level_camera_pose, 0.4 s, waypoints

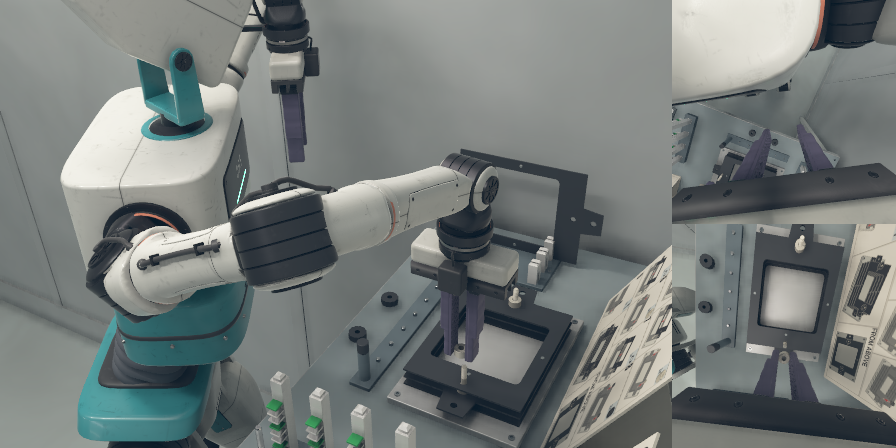R 125 722 808, 0 100 0, 85 0 -53, 19. L -98 559 1123, 0 100 0, 2 0 100, 48. Base. Camera 828, -3 53 84, 100 6 0
R531680452500600500585500447019 L476640531500600500502500600048 B500500500

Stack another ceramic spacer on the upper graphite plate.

R531682452500600500585500447010
